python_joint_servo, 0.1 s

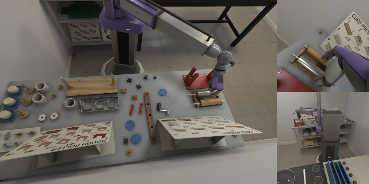R joints -61 89 318 -23 -67 48, 514 745 964, -9 -4 -99, 95 31 -10, 56, tips 15 12 122, 24 83 123, 6 83 122, -9 31 78, -19 32 71. Torso joints 696. Base. Camera 992 273 1705, -44 -1 -90, -16 98 7
arm.servo_j([-1.071, 1.547, 0.318, -0.400, -1.162, 0.843])
arm.gripper.move(0.056)
arm.move_thumb(0.015, 0.012, 0.122)
arm.move_index(0.024, 0.083, 0.123)
arm.move_middle(0.006, 0.083, 0.122)
arm.move_ring(-0.009, 0.031, 0.078)
arm.move_little(-0.019, 0.032, 0.071)
torso.move(0.696)
base.move(0.000, 0.000, 0.000)

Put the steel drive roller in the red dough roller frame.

arm.servo_j([-1.072, 1.532, 0.318, -0.405, -1.146, 0.850])
arm.move_thumb(0.015, 0.013, 0.122)
arm.move_index(0.024, 0.082, 0.123)
arm.move_middle(0.007, 0.083, 0.123)
arm.move_ring(-0.009, 0.031, 0.077)
arm.move_little(-0.018, 0.033, 0.071)
